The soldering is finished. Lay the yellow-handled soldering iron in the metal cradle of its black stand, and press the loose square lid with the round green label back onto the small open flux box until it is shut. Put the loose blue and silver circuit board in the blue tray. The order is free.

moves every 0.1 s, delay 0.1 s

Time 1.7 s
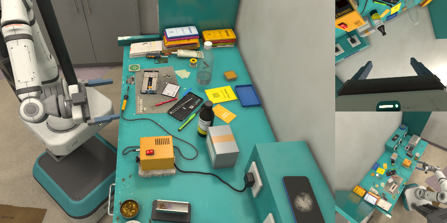C548 R455649399596508528476464590110e377594457

hold
R500499500
R500495500e500495500
R500490500e500490500
R500486500e500485499
R500482500e500481499
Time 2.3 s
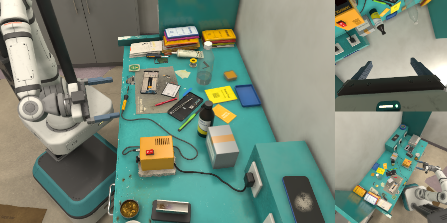C548 R455646399596508528476464590110e377592457

R500478500e500479500
R500475500e499479503
R500474500e499480504
R500477500e500480502
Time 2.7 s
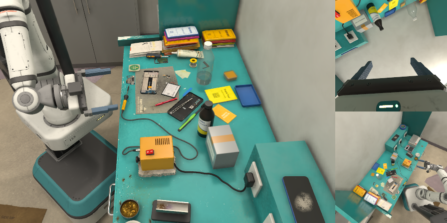C548 R455637399596508528476464590110e377583457

R500480500e500480500
R500482500e500480499
R500481500e500480499
R500480500e500480499
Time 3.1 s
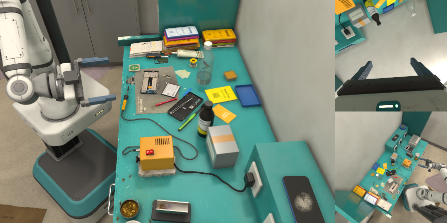C548 R455628399596508528476464590110e377574458

R500479500e500480500
R500480500e500480500
R500481500e500480499
R500480500e500480500
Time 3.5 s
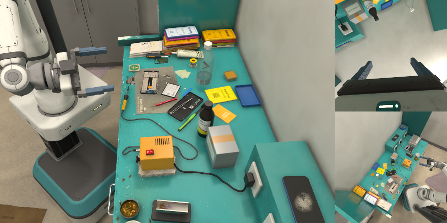C548 R455619399596508528476464590110e377566458

R500480500e500480500
R500479500e500480500
R500480500e500480499
R500480500e500480500
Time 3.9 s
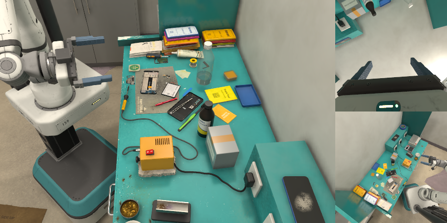C548 R455610399596508528476464590110e377557458

R500480500e500480500
R500480500e500480500
R500481500e500480499
R500480500e500480500
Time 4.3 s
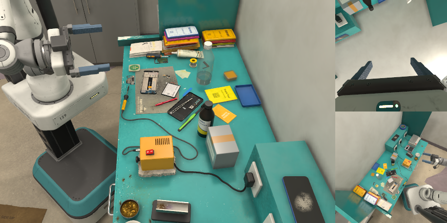C548 R455601399596508528476464590110e377548458

R500480500e500480500
R500481500e500480500
R500481500e500480499
R500481500e500480499
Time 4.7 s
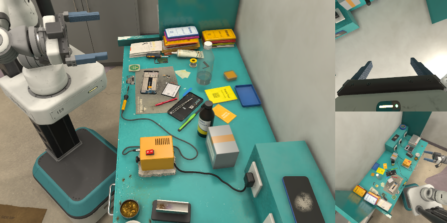C548 R455592399596508528476464590110e377539458

R500484500e501480497
R500489500e501483496
R500494500e501490498
hold
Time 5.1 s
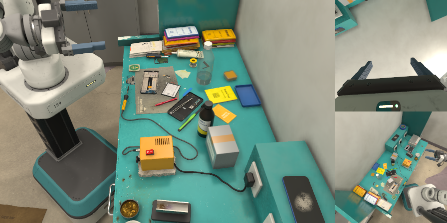C548 R455586399596508528476464590110e377531457

hold
hold
hold
R500499500487499496460
R500499500473498492460
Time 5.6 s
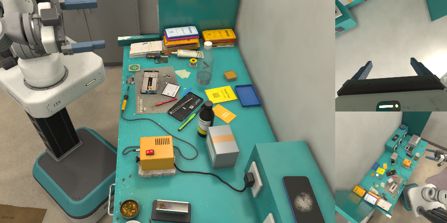C548 R455585399596508528476464590110e377530456

R500499500461497489460
R500500500452497486460
R500500500449496485460
R500500500448496485460
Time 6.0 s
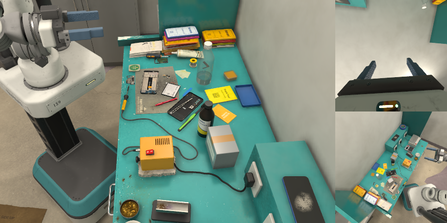C548 R456585399596508528471521593084e377530457

R500499500448496485460
R499499500448496485466
R500499500448496485500
R500500500449496485500
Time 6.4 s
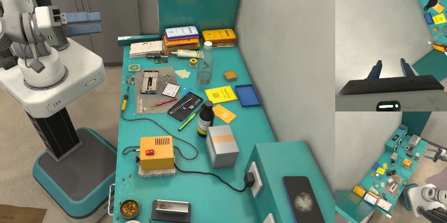C548 R455585399596508528479585548048e377530457

R500500500449496485500
R500500500448496485500
R500500500448496485500
R500500500448496485500
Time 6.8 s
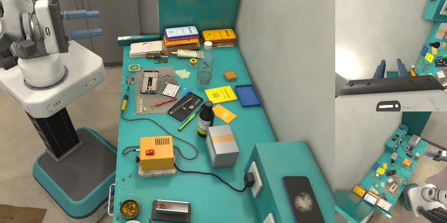C548 R455585399596508528501596472032e377530456

R500499500448497484500
R500499500448497484500
R500500500448496485500
R500500500450496486500
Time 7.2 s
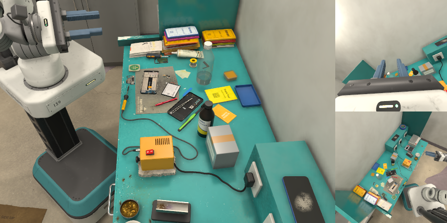C548 R455585399596507528522546414032e377530457

R500500500459497488500
R500500500470498491500
R500500500484499496500
R500500500495500499500
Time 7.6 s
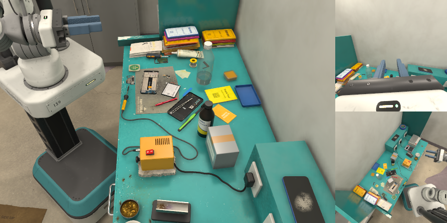C548 R455585399596507528529483406032e377530456

R500499500
hold
hold
hold
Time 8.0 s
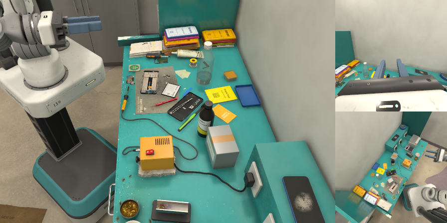C548 R455585399596508528529478407032e377530457

R501504501499500502500
R503508503498500504500
R506511504498500506500
R507513505497500507500
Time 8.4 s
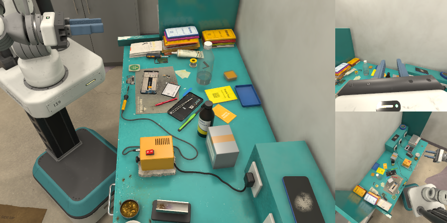C548 R456587400595512528530478407032e377530457

R508517506496500509500
R509520507495501511500
R510524508493501513500
R510527509493500515500
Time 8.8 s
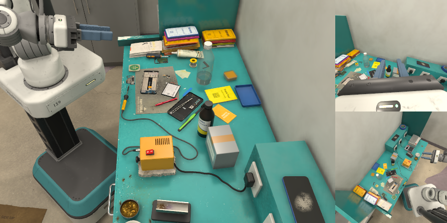C548 R460595402593527526533476409032e376530459

R509531510492500516500
R509533510491500517500
R508534511491500517500
R507534512490500517500
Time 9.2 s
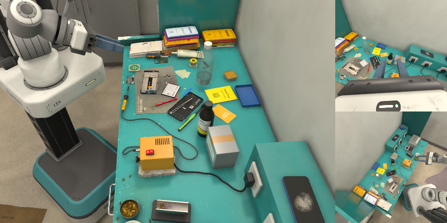C548 R464609407583552521539473412032e373530460

R507535513490499517500
R507536514490499517500
R507538514490498517500
R507539516489497517500
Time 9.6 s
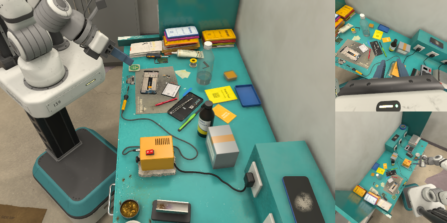C548 R467625412566574512547471417032e372530458

R507541517488497516500
R507544518488497514500
R507548518488495513500
R507549517487493512500
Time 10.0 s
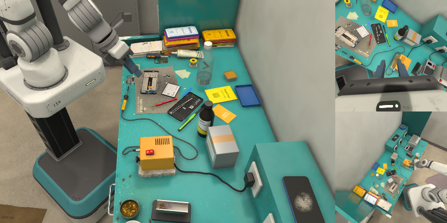C548 R471644420548588500558469425032e379530451

R507544514489492509500
R506538511492492506500
R504533508493493504500
R503524506496494502500
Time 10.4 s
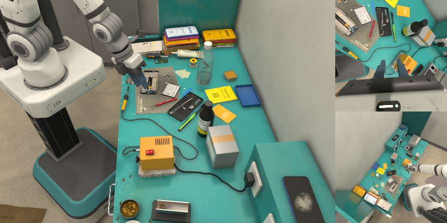C548 R474662425537592491570466438032e399532445

R501515505499495501500
R500512503499496501500
R501512503499496501500
R501512503499496501500
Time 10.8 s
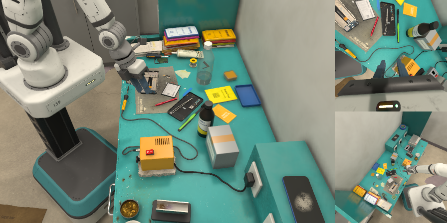C548 R474670427536593491575466444032e408534444

R501512502499496501500
R500512503499496501500
R501511503500496500500
R499510504501496500500
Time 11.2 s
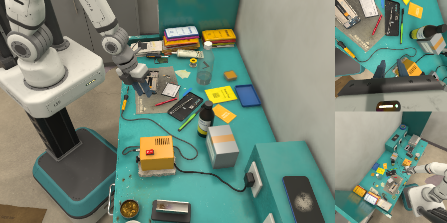C548 R475675429535593492579466449032e414537442

R498509504502496501500
R498510504503496501500
R499510504503496501500
R498510504503496501500
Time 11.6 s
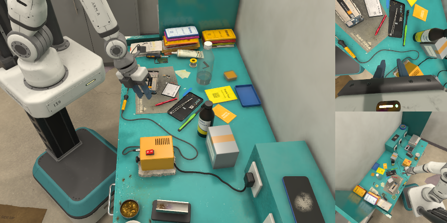C548 R474679430535594496582467453032e419539441

R498509503502496501500
R498510503502496501500
R494516507504493502500
R488525512508488503500
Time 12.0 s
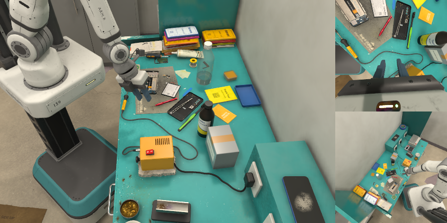C548 R473684432533594501586470458032e423541439

R481529515511486505500
R476527515512486506500
R473523515513487506500
R470520515514488507500
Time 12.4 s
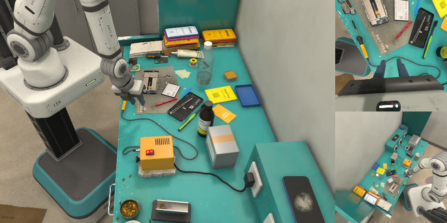C548 R465696439524594523595483472032e434548432

R470517514514489507500
R471515513513490506500
R475513512512492504500
R480512510510494503500
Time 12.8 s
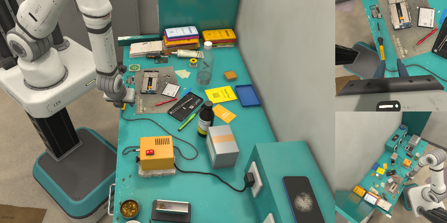C548 R452703445510589544599497486032e441557422

R487510507507496502500
R493507505504498501500
R497504503
R499502501
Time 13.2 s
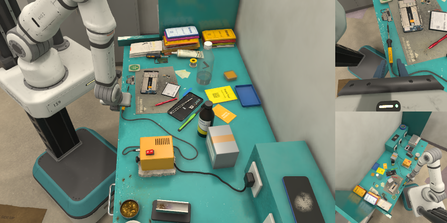C548 R447707447505585553600500490032e446564415

hold
hold
R500501500
R500507502500499500500
R499513504
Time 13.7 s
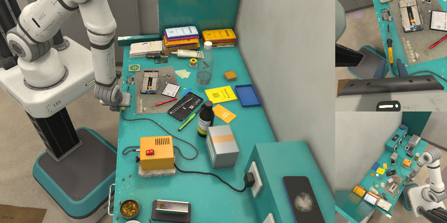C548 R447707448505585552600500490032e446565415

R500514504
R499513504
R499510503
R500506502
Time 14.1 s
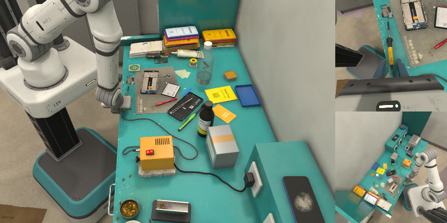C548 R447713449505585553600500491032e451571414

R501503501
hold
hold
hold
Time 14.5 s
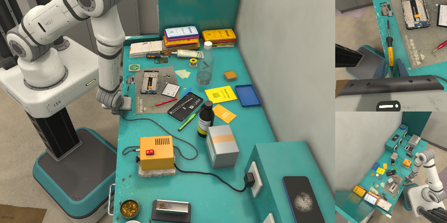C548 R447715450505585553600500491032e453573414

R499499500501500500468
hold
R500500500
hold
hold
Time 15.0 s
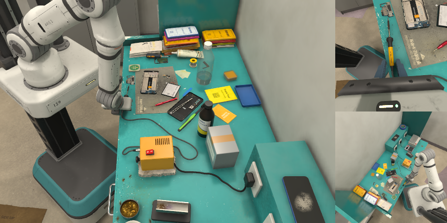C548 R447715450505584553600500491023e453573414

hold
hold
hold
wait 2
R501490497499501499500
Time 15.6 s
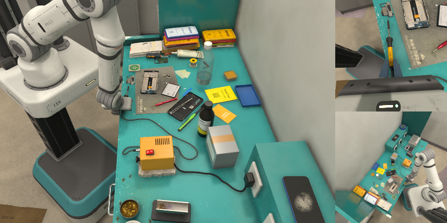C548 R447715450505584553600500491012e453573414

R503481492499504498500
R506475483499509498500
R511474474500514499500
R514475467500517500500
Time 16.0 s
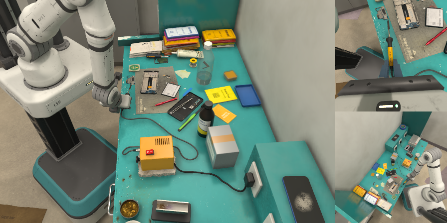C548 R449707444512585551598498481012e446566413

R515478463500518500500
R515480460500518499500
R515481458501517499500
R515482457501517499500
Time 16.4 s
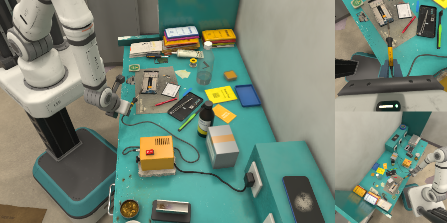C548 R455697428525585547590497456012e432557409

R515483457500518500500
R515483456500518500500
R515484455501518499500
R514485454501518499500
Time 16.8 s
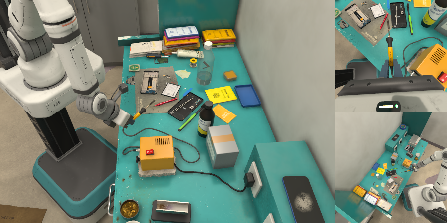C548 R462690409537584539575498434012e423552406

R514486454500518500500
R514488454500518500500
R514491452500518499500
R514495450501518499500
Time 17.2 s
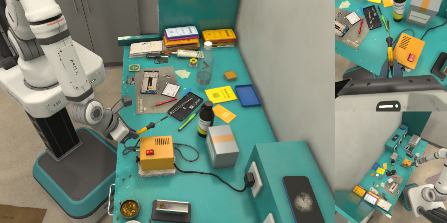C548 R468684388547584528554498416012e417551403

R514499450501518500500
R514505450500518500500
R514510450500518500500
R514516451500518501500
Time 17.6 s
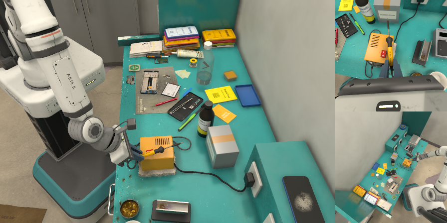C548 R474685366553583516529500404012e417555396

R514519453500517501500
R513521458499516500500
R512522462499516500500
R509520470499513500500
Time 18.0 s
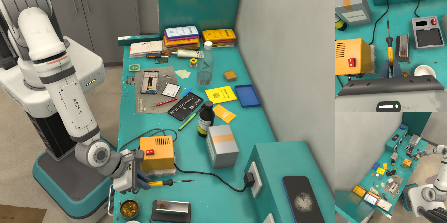C548 R480694347554584503504501400012e421565387

R507517479500510500500
R503511487500506500500
R502506494500503500500
hold
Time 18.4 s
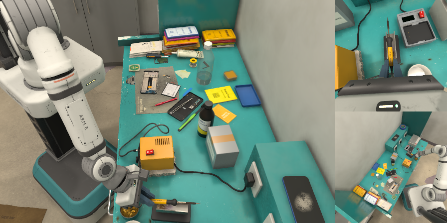C548 R483700338554584496491501400012e424573382

R500500500
R499500500499500500500
hold
R500499500
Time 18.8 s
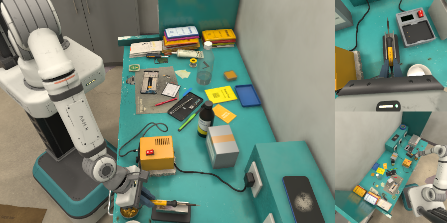C548 R483701338554584495491500400012e424573382

hold
hold
R501505500
R501510500500500499500
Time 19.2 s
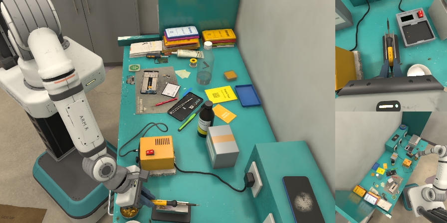C548 R483701338554584495491500400012e424573382

R501511500
R500509500
R500506500
R500504500
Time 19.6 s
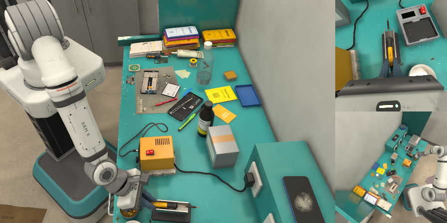C548 R484705338554584495491500400012e425576380

hold
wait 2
R500500500500500500534
hold
hold
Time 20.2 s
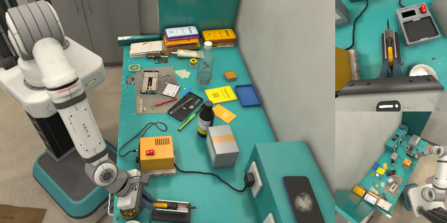C548 R484706338554584495491500400012e426577380

hold
hold
hold
hold
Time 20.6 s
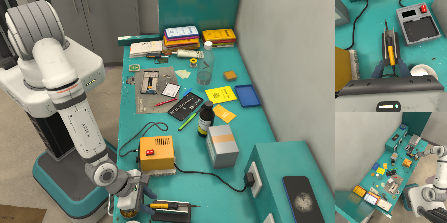C548 R484706338554584495491500400045e426577380

hold
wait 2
R497490502500500500534
R494480506
R491470515499500500500
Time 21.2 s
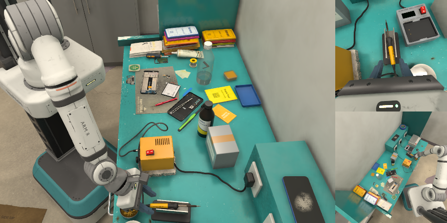C548 R483703339554584495491500400046e425576380

R491466525
R494467536
R497471543500500501500
R499476547500500502500
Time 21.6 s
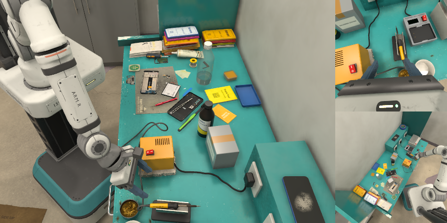C548 R479689351554584494491499400079e421562390

R501481550500499502500
R503487552500499502500
R504490553500499502500
R504493553500499502500
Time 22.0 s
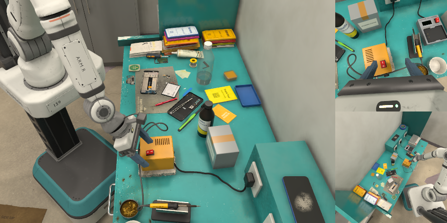C548 R480682373552585494491498400080e420551406

R504495553500499502500
R504498554500499503500
R505500554501498503500
R505501554501498503500
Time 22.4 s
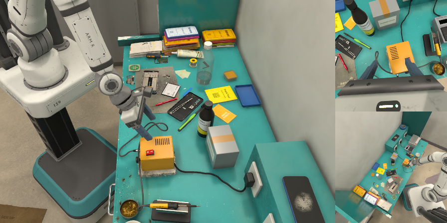C548 R482680397549587494492497400080e422545420

R503503553501499503500
R502505554501498503500
R502507554502498503500
R501509554502498502500
